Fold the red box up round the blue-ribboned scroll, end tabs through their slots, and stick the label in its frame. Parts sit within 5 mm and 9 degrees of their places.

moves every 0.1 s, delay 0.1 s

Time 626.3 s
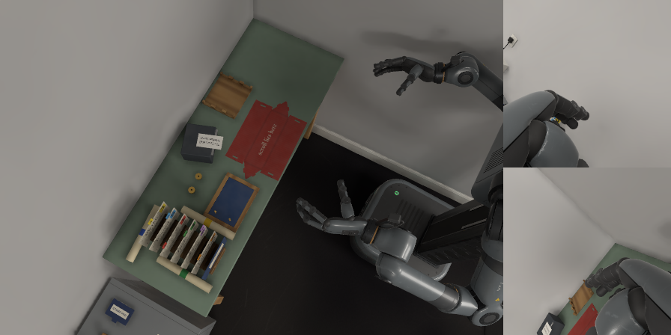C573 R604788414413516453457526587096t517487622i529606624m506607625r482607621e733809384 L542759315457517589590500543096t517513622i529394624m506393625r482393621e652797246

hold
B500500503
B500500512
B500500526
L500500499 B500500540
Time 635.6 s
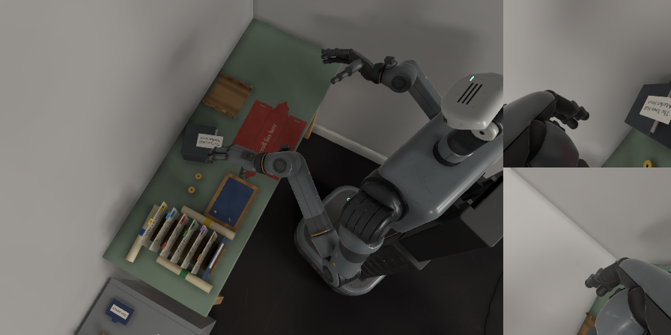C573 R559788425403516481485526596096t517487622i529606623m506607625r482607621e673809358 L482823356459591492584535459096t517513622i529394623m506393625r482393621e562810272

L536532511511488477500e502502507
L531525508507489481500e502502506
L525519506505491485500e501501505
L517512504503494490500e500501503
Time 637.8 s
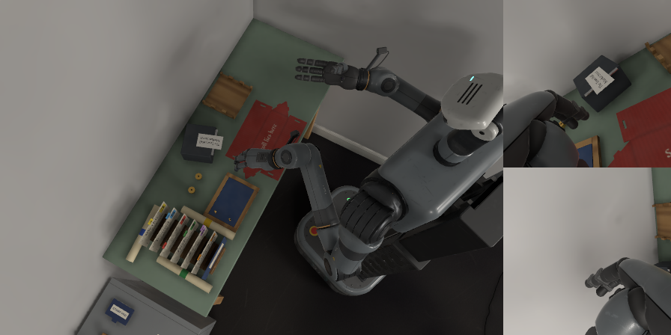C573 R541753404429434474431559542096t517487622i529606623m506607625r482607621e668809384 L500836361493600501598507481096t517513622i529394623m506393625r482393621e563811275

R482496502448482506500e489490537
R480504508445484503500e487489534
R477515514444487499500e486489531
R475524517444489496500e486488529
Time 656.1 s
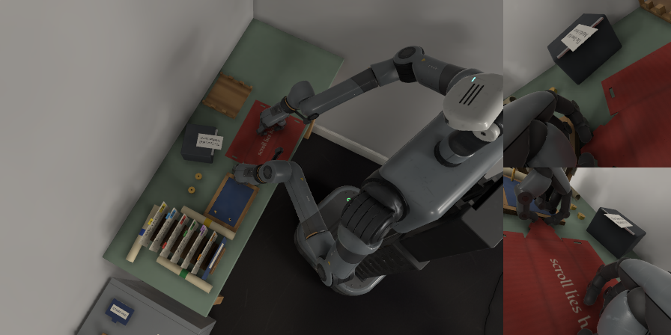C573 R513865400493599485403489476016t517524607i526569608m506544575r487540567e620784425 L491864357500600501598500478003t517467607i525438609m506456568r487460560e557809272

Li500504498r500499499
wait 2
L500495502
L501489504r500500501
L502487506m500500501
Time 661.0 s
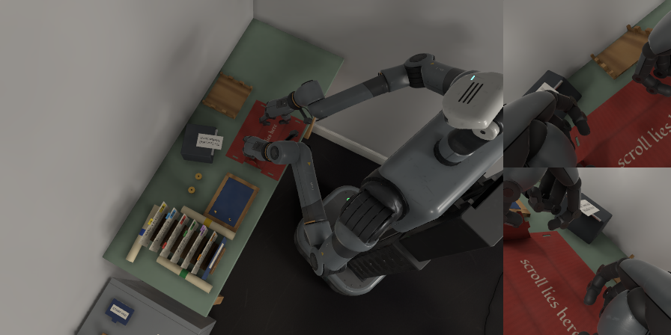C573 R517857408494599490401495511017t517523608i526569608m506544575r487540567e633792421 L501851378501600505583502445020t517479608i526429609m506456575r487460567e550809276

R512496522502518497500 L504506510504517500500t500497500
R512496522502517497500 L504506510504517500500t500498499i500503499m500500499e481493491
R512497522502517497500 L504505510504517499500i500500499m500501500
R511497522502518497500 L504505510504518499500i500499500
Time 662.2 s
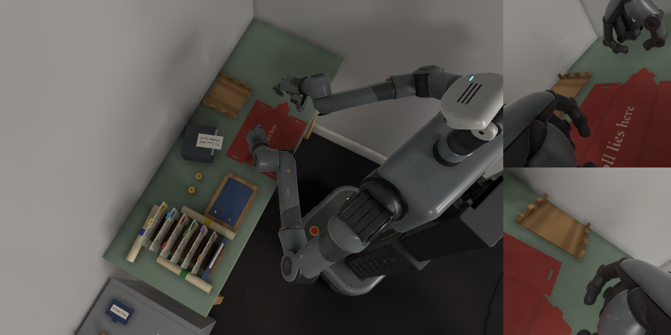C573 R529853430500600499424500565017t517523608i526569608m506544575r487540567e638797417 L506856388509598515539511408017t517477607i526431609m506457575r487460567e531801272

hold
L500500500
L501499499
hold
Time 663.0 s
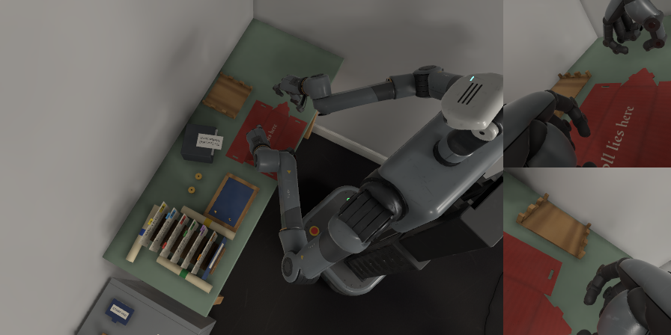C573 R529855430500600499424500565017t517523608i526569608m506544575r487540567e638797416 L506858388509598515539511408017t517477607i526431609m506457575r487460567e532802272

R502523500 L500517500
R501517499 L501507500
R501513500 L501506500
R501510500 L500510500
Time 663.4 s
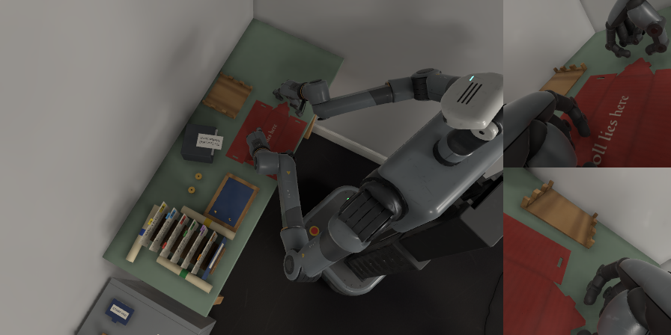C573 R529863430500600499425500566017t517523608i526569608m506544575r487540567e637798415 L506863388509598515539511408017t517477607i526431609m506457575r487460567e533803273

R500507500 L500510500
R499505500 L500509500
Lt500500501
R499501501 L500508500
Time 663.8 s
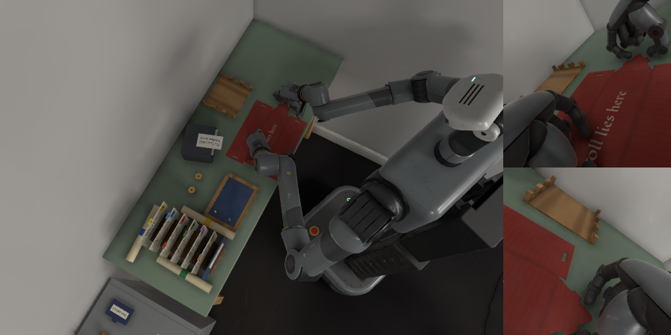C573 R530865430500600500425500566017t517523608i526569608m506544575r487540567e637799413 L506865388508598515539511408016t518476605i526431609m506457575r487460567e533803274

hold
hold
R500501502 Lt499501503
hold
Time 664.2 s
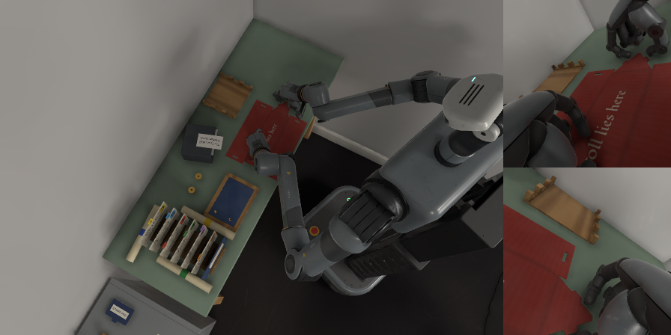C573 R530865430500600500425500566017t517523608i526569608m506544575r487540567e637799413 L506865388509599515539510408016t518476605i526431609m506457575r487460567e533803274

R499501501
R499502501 Lt499502504
R498502500
R498502500
Lt500502504
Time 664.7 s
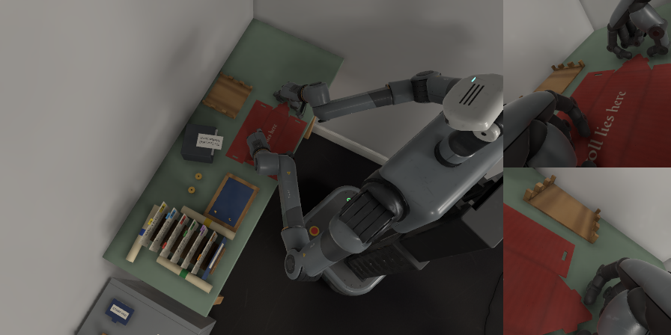C573 R530866430500600500425500566017t517523608i526569608m506544575r487540567e637799413 L506865388508599515539511408016t517476606i526431609m506457575r487460567e533803274

hold
Lt500502504
Rt500501500 Lt500502504
R499502502
R498503503 Lt500502504
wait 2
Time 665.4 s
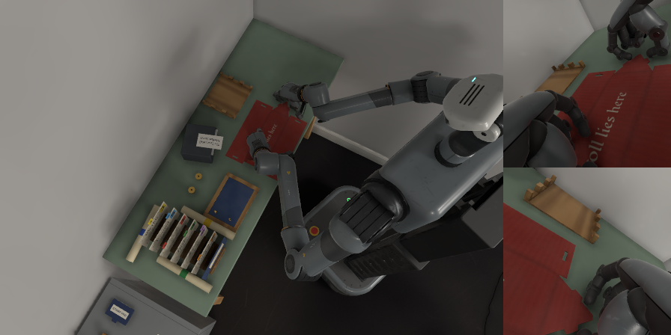C573 R529866430500600500425500566016t518524607i526569608m506544575r487540567e637799413 L506864388508599515539511408016t517476608i526431609m506457575r487460567e533803274

Rt499500500
Lt500503504
hold
Ri500501501 L500508499
L500507499
Lt499503502
Rt500499501 L500507499
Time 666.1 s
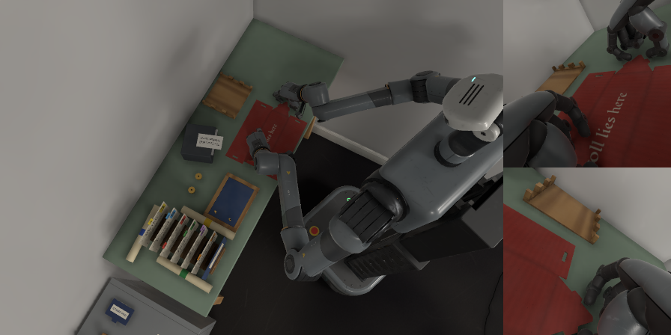C573 R529866430500600500425500566016t517524607i526568609m506544575r487540567e637799413 L506864388509598515539511408016t517476609i526431609m506457575r487460567e533803274

hold
Ri500502501
Rt500502501i500499501 Lt500503501
Rt500505500i499496500
hold
Ri499495500
Ri499495500
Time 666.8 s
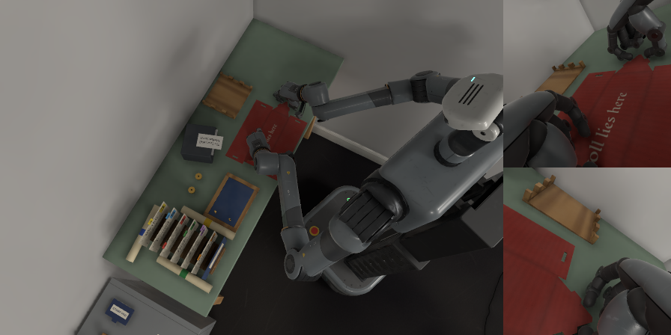C573 R529866430500600500425500566010t517528607i526564609m506544575r487540567e637799413 L506864388509598515539511408017t517477608i526431609m506457575r487460567e533803274

Rt500501500
Rt500502500i500501500
Rt500503500i500501500
Rt500503500 Lt499503501
Rt500503500
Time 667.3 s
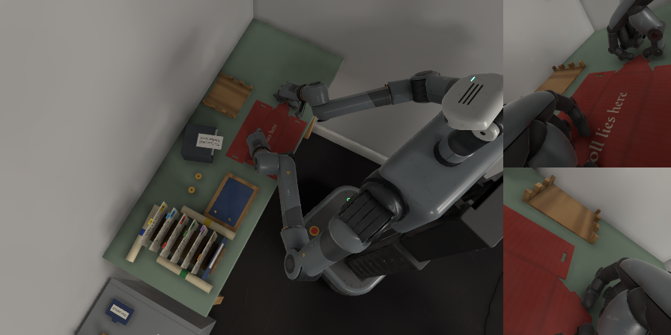C573 R529866430500600500425500566006t517531607i525563609m506544575r487540567e637799413 L506864388508598515539511408016t517476608i526431609m506457575r487460567e533803274

Rt500503500
Rt500498500
Rt501501499i500497499m500500498r500500499
Rt501504498i500494498m500500497r500500497
Rt501506498i499493497m500500497
Rm500500497r500500497
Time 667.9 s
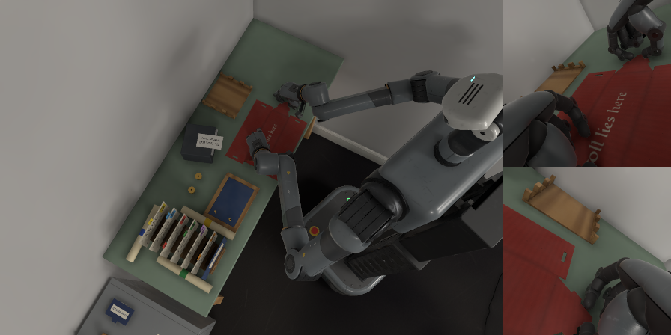C573 R529866431500600500425500566004t517532607i525562608m506544572r487540564e637799413 L506864388509598515539511408017t517477607i526431609m506457575r487460567e533803274

Rt502506498m500500497r500500497
Rt501505498i499494498m500500497r500500497 Lt500502501
Rm500500497r500500497
Rt501505498m500500497r500500497 Lt500501501
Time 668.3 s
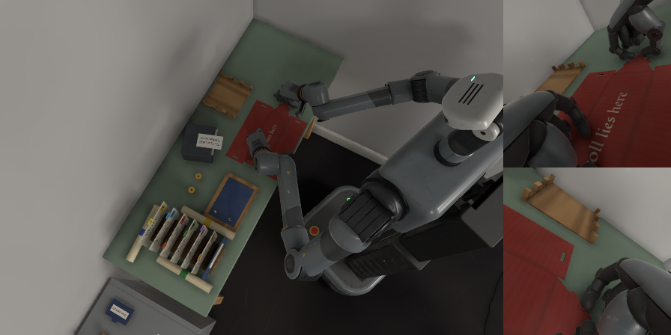C573 R529866431500600500425500566002t517534607i525561608m506544569r487540561e637799413 L506865388509598515539511408017t517477607i526431609m506457575r487460567e533803274

R499498499t501506498m500500497
R499494498m500500497r500501498
R499490497
R498488496t501506498i499493497m500501498r500501498 Lt500500501
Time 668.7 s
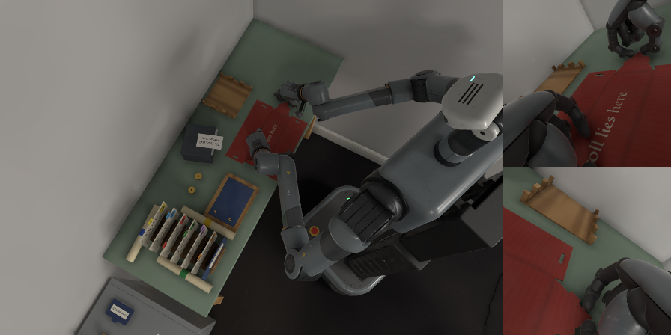C573 R529864430500600500425500566001t517535607i525561609m506544565r487541558e637799414 L506865388509599515539511408017t517477606i526431609m506457575r487460567e533803274

R496486493
R494485491
R493487488t502506498i500492496m500500499r500501499e496498502
R492490486t501504498i499494497r500501500
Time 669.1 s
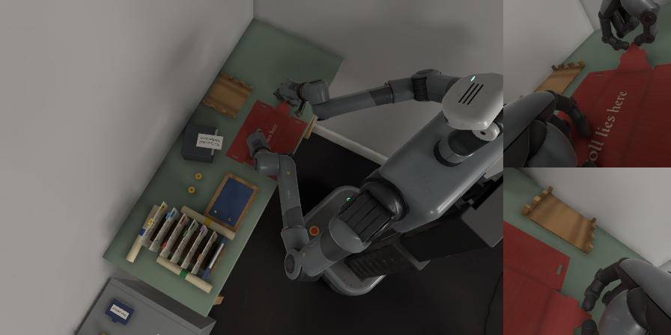C573 R528857428500600500425500566000t517536607i525560609m506545564r487542556e636798415 L506865388509599515539511408017t517477606i526431609m506457575r487460567e533803274

R493499486t501501499i500498499
R493508486t500499500i500501500m500500501r500499500
R493510485i500501501r500499500 Lt500500501
R492508483
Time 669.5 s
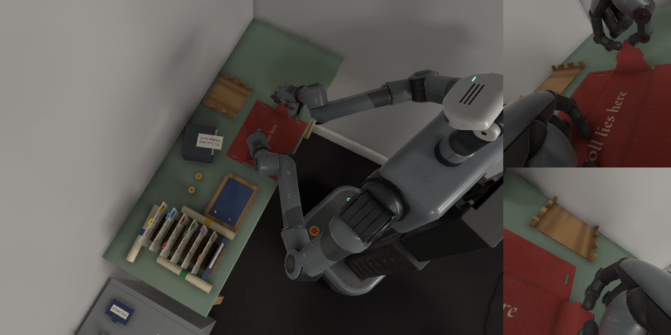C573 R525856423499600500425499566005t514533606i525563609m506545564r487542556e634799413 L506865388508599515539511408016t517476606i526431609m506457575r487460567e533803274

R493508484t503501501i500498500m500499511r500499510
R494510486t503504500i500496499m500499509r500499508
R495512488m500500504r500500505
R496512489m500500498r500500499
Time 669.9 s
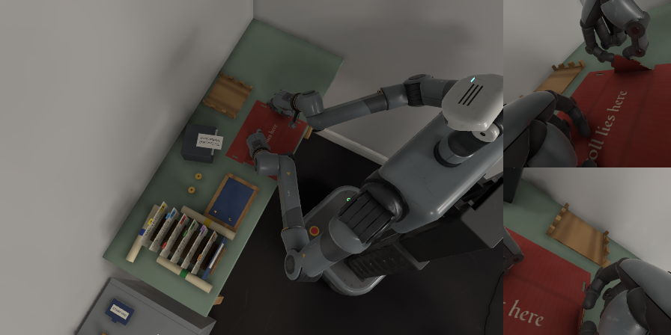C573 R522858416500600500425500566000t517535606i525561608m506544572r487541564e630800410 L506865387509598515539511408016t518476606i526431609m506457575r487460567e533803273

R496510490m500500497r500500498 L500504501t499501501
R495510490t500496501i500501501m500500504r500500503
R495511492i500501502r500500504
R496512494 Lt499501502
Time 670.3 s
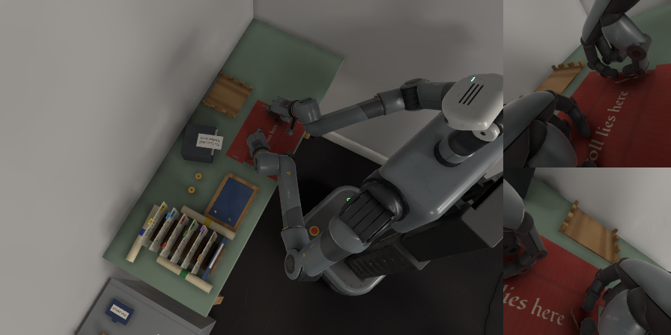C573 R520862412500600500425500566000t517535607i525560608m506544573r487540565e629801407 L506865388509599515539511408016t518476606i526431609m506457575r487460567e533803274

R497509496i500501502
R499506499i500501501
R499506499
Rt500500501 L499505500
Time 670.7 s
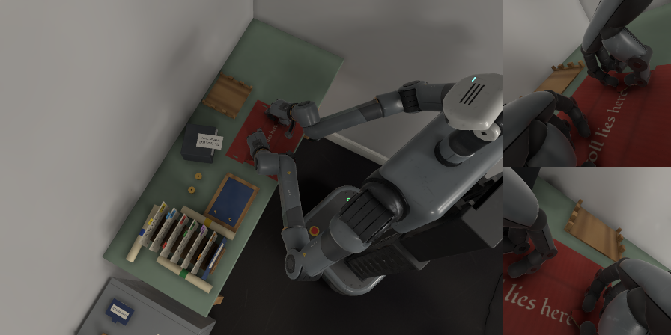C573 R520864411499600500425500566003t517532607i525559608m506544575r487541567e627802406 L506865388508599515539511408016t517476606i526431609m506457575r487460567e533803274

Ri500502502
Lt501501501
Rt501500502
hold
Ri500503503
R499504499
R499490499e501497506
R499473500500499499500t501497502i500505502
R501463504500497500500t500492500i501508499
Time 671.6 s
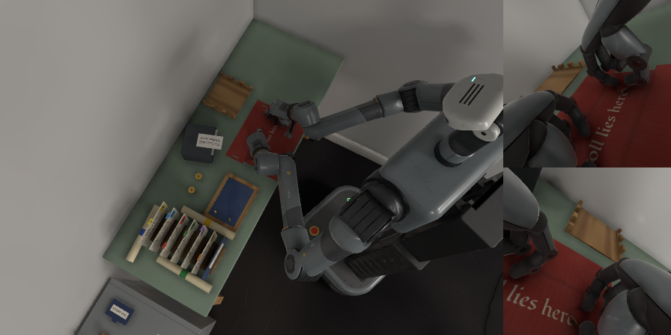C573 R519860410500600499424500566004t518532608i525562611m506544575r487541567e628801408 L506865388509598515539511408016t518476606i526431609m506457575r487460567e533803274

R504463509500495500500t500487499i501511498
R510474521500494499500t499485501i501514500
R513486529500494499500t500484507i501516508
R509495522500496500500t500485511i501513511
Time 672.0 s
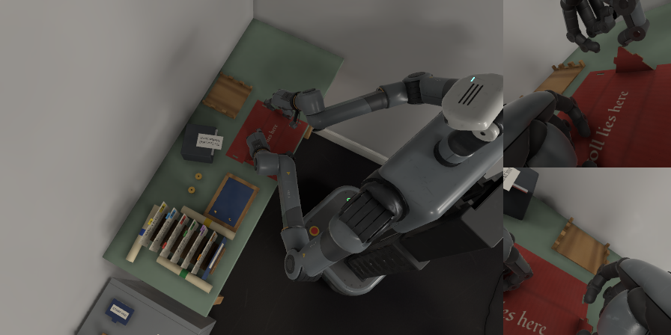C573 R523847417500600500420500560025t517518609i527576611m506544575r487541567e633798415 L506865388509598515539511408016t518476606i526431609m506457575r487460567e533803274

hold
hold
hold
hold
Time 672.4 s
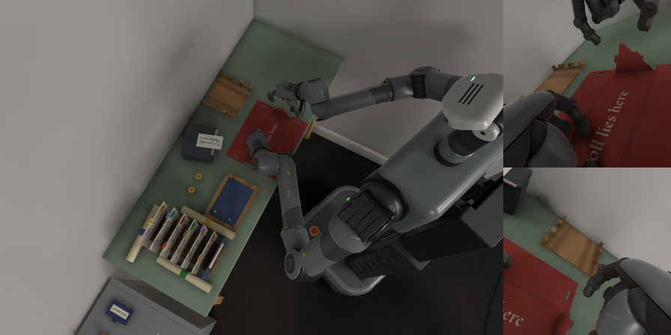C573 R524846420500600500418500558043t517505619i527587621m506544575r487541567e635797416 L506865388509598515539511408016t518476606i526431609m506457575r487460567e533803274

Lt499501502
R500500500
hold
hold
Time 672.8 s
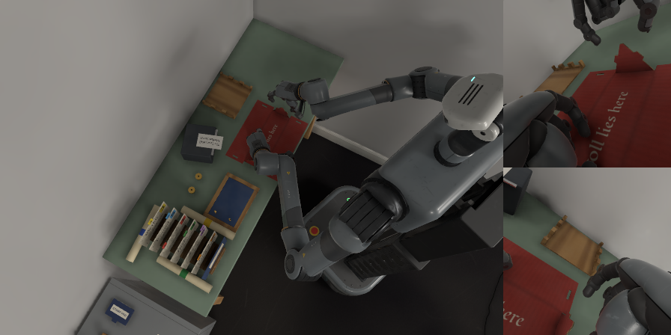C573 R524846420500600500418500558043t517506619i527587621m506544575r487541567e635797416 L506865388509598515539511408016t517476607i526431609m506457575r487460567e533803274

hold
R500520499e500501498 L500482500497497503500t499507503i500495500
R501538498500501500500 L501459501493493505500t499508503
R502538498 L501447503492491506500t500505500
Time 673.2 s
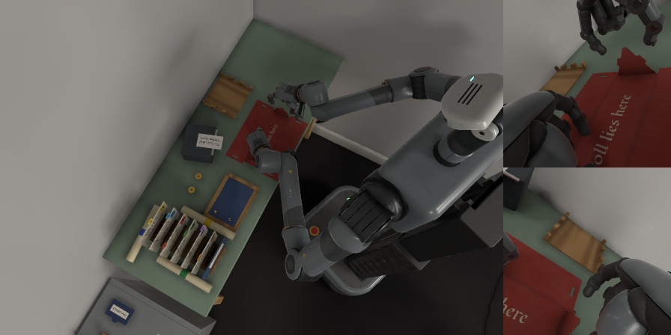C573 R524854420500600500419500558043t517505619i527586621m506544575r487541567e635798414 L506856388504599510543507410024t517482609i526427609m506457575r487460567e534804274

R502528499500501500500t500502497i500497496 L499446501492490506500t501500499i500499500
R501515500t500509489i500492489 L490449495492490506500
Rt500512489i499489489 L480456490492491506500t500499499
Rt500511492i499490493 L468471484492491505500
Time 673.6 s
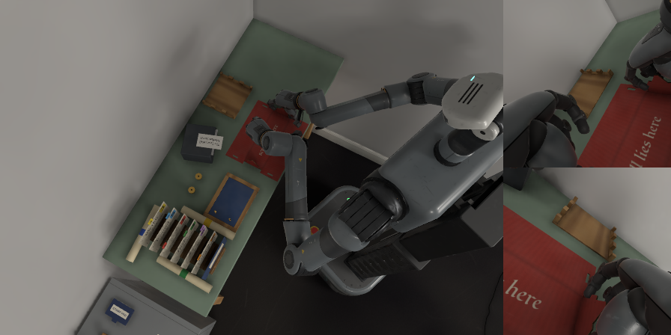C573 R525862420500600500419500559031t517513611i527578611m506544575r487541567e634800412 L502835385495600498555501416024t517482608i526426609m506457575r487460567e531803278

Rt500500502i500499501 L459484478491491505500e482490500
Rt501500503i500497502m500500498r500500498 L455493476491492506500e483489497
Rt501501501i500495498m500500497r500500497 L454498475492491506500e486490497
Rt501503498i500496497m500500497 L455500476492491506500
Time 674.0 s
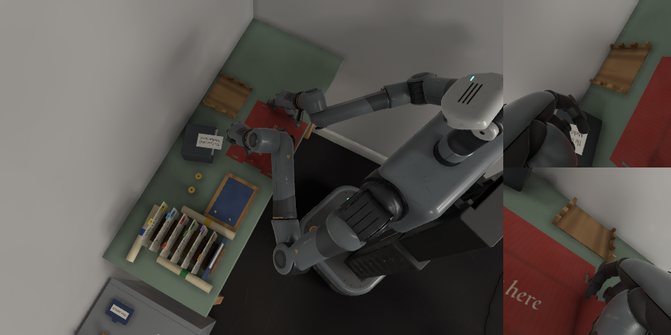C573 R525861420500600500419500559030t517514612i527578612m506544574r487541566e634800412 L485831376489598486564496423024t517482607i526426609m506457575r487460567e526800278

Ri500497498m500500497r500500498 L455500476492491506500
L455500475492491506500
Rt500504499r500500499 L456501475491491506500
L455500476491492506500
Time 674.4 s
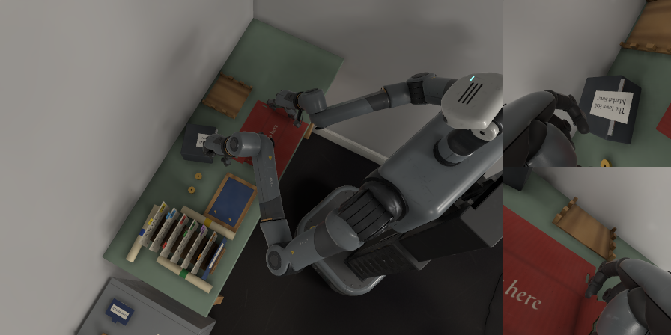C573 R525862420500600500419500559031t517514610i527578610m506544570r487541563e634800412 L462831363483594470576493435024t517482607i526426609m506457575r487460567e519796278

L455500476492492506500
L454500476492491506500
L455501476492491506500
L455502476492492506500e486489508
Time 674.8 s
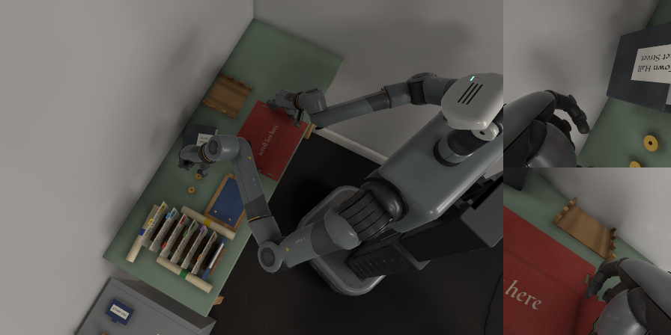C573 R525862420500600500419500559030t517514610i527578610m506544570r487541563e634800412 L442832352480588456584492447024t517482607i526426609m506457575r487460567e514792281

L456505476492492506500e486489510
L461516479492491506500
L469525484493492506500
L484519492495496504500
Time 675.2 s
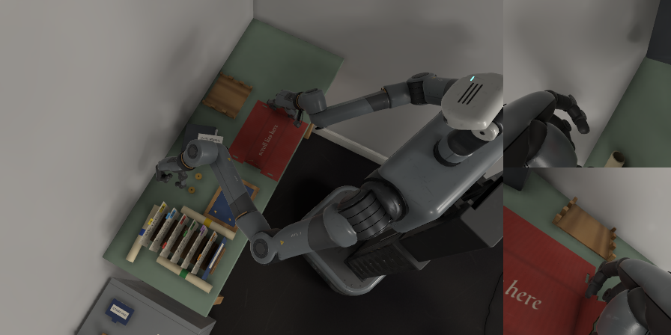C573 R525862420500600500419500559030t517514610i527578610m506544570r487541563e634800412 L424838342480580443591494459024t517482607i526426609m506457575r487460567e509789287

L496507498
L501501500500500501500
hold
hold
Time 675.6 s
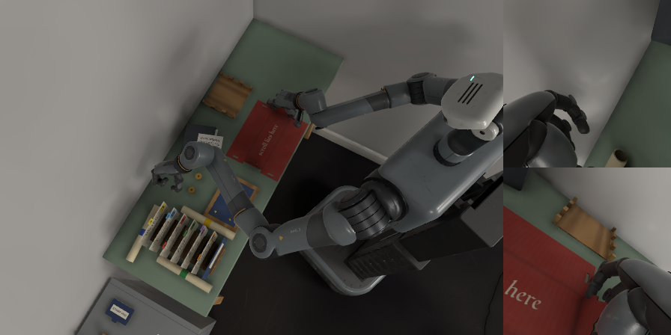C573 R525862420500600500419500559030t517514610i527578610m506544570r487541563e634800412 L423839341479579442592495460024t517482607i526426609m506457575r487460567e509789288

hold
hold
hold
L500501501
hold
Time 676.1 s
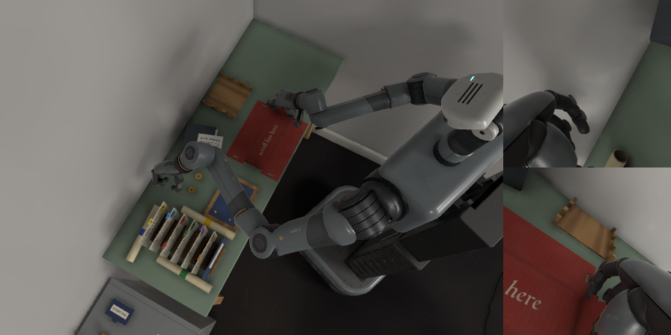C573 R525862420500600500419500559030t517514610i527578610m506544570r487541563e634800412 L423840341479579442592495460024t517482607i526426609m506457575r487460567e509789288

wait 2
Lt500500501i500499502
Lt500505507i500492509m500499511
Lt500515514i501481515m500490531
Lt500526513i502475512m500461546
Lt500524507i502481505m500440536
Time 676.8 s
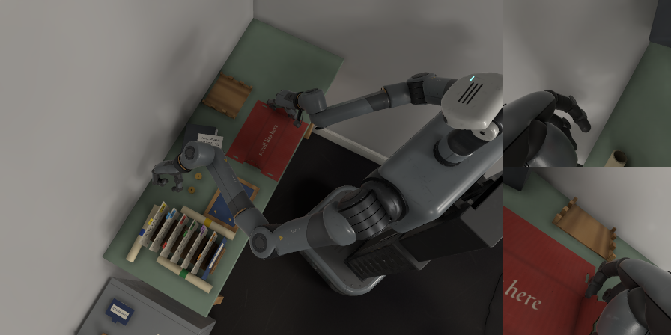C573 R525862420500600500419500559030t517514610i527578610m506544570r487541563e634800412 L423840342479579442592495460044t517492619i528410623m506452598r487460567e509789288

Lm500448516
Li500495499m500474501
Lt500503499m500491499
hold
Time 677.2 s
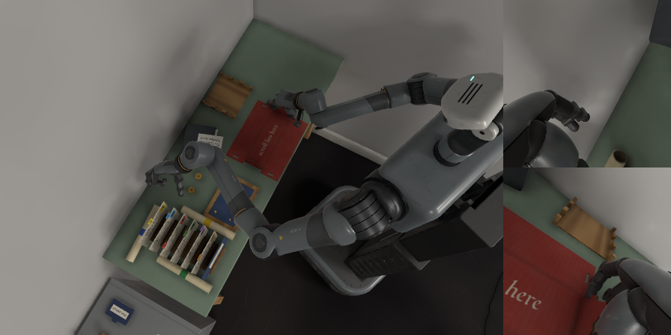C573 R525862420500600500419500559030t517514610i527578610m506544570r487541563e634800412 L423840342479579442592495460096t517511622i529396624m506396625r487460567e509789288

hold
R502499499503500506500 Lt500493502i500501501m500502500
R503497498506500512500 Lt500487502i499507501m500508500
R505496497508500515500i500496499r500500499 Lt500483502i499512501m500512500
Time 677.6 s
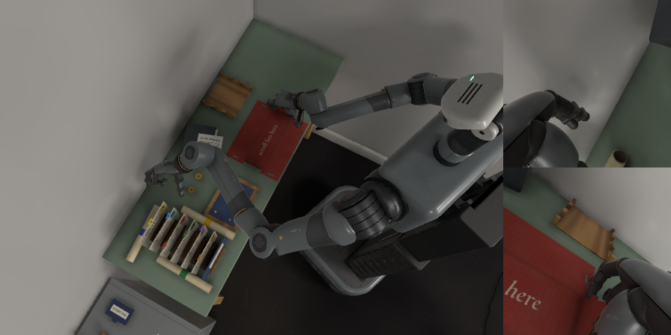C573 R525861420494600503420494559030t517514610i527578610m506544570r487541563e638801410 L423840342479579442592495460096t517509623i529397624m506395625r487460567e509789288

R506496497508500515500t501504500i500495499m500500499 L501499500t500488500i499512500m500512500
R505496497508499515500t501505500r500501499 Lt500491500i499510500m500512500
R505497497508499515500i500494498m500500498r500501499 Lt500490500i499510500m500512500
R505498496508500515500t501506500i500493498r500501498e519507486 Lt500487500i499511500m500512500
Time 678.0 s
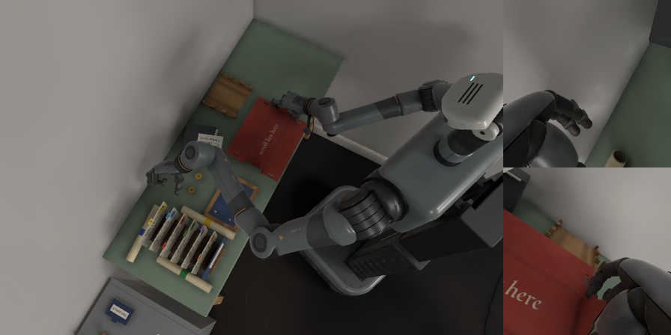C573 R526859419473595514424470557030t517515610i527578611m506544570r487541562e648805405 L423840342479579442592495460066t517493624i527412625m506411625r487460567e509789288

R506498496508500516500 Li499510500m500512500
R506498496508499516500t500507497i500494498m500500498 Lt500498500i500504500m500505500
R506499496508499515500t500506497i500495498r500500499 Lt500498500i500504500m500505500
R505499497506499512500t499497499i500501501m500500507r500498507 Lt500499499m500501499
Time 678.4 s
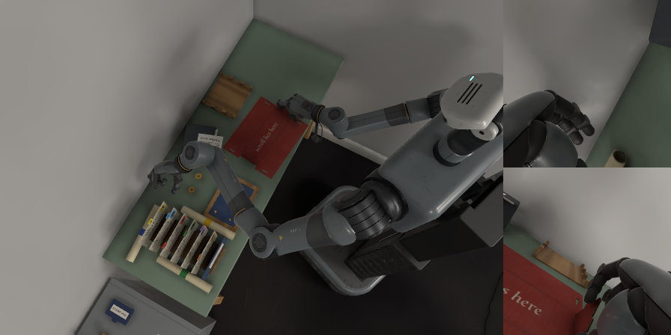C573 R528858418455586524432450553019t518521609i526570608m506544568r487542560e653807400 L423840342479579442592495460044t517483624i526422625m506423625r487460567e509789288

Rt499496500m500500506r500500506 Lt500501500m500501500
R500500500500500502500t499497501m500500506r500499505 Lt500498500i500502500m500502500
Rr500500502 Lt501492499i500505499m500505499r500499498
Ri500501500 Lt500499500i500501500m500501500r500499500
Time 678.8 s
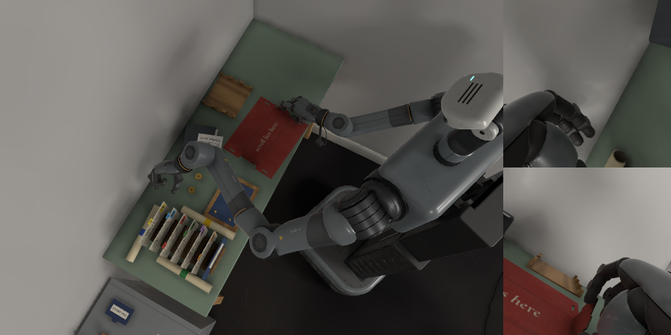C573 R529857418446579528438440550020t517520608i526571609m506544574r487541566e655807400 L423840342479579442592495460041t517482624i526425625m506425624r487460567e509789288

Rt500497500i500504500m500500501 Lt500501500i500499500r500500501
Rt500491504i501510504
Rt500486510i501514511
Rt500488512i501511512
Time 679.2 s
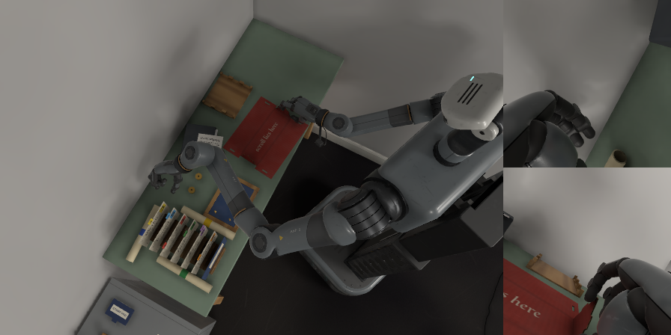C573 R529857418446579528438440550029t517515611i527578612m506544575r487540567e655807400 L423840342479579442592495460039t517481624i526425625m506425624r487460567e509789288

hold
Ri500502503
R502499499500500499500t501496501
R505488498499501497500t501494500
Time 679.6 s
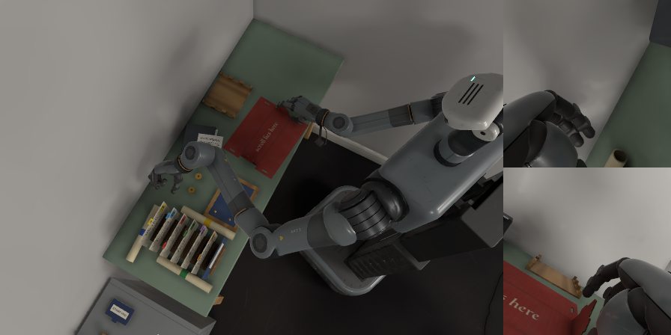C573 R529856417446579527438440550039t517510621i527588622m506544575r487540567e655807399 L424839341479579442592495460040t517481624i526425625m506425624r487460567e509789288

R507478497497502495500t500493500
R506478497495502491500t500497500
R504484498493503488500t499500500e498498505
R501487499492503486500
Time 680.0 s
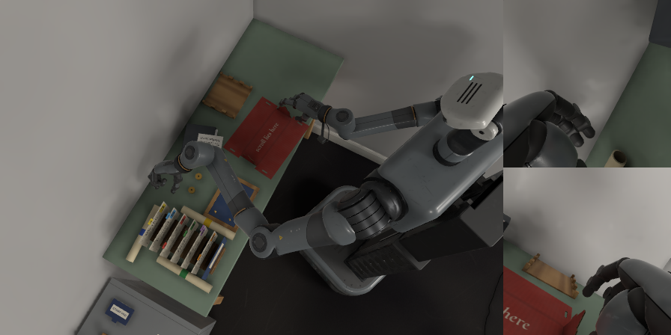C573 R532849416455586524433450555046t517503621i527588623m506544575r487540567e658807399 L424840342479579442592495460040t517481624i526425625m506425624r487460567e509789288

R499489501492503485500t500501500
R497491503492503486500
R494493505492503486500
R492498507492503486500
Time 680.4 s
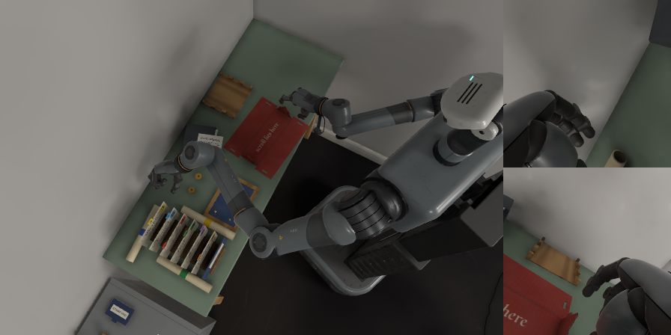C573 R532845417475596514427472563045t517505621i527588623m506544575r487540567e650806403 L423840342479579442592495460040t517481624i526425625m506425624r487460567e509789288

R490502509492503486500
R490504509492503486500
R491503507493503488500e473493509
R495501503496502494500
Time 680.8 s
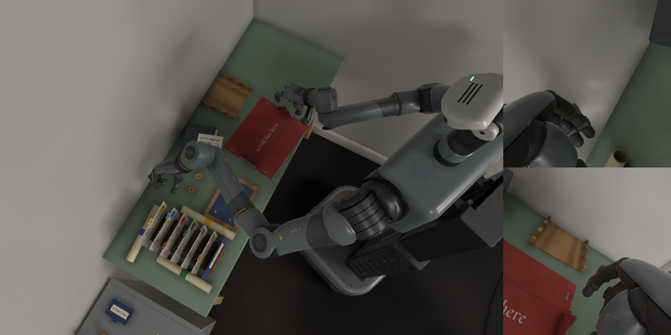C573 R528846420497600502426496568045t517505621i527588623m506544575r487540567e638803407 L423840342479579442592495460040t517481624i526425625m506425624r487460567e509789288

hold
R501500500500500500500
hold
R500506500t500501500i500499500
